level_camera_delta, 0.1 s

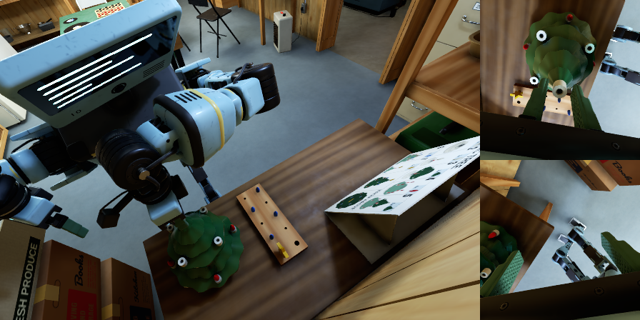R -485 449 193, -1 100 0, -97 -1 24, 110. L -193 438 198, 0 100 0, -49 0 87, 32. Base. Camera 727, -10 78 61, 99 13 0

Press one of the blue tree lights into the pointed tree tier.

L500489500500500500500
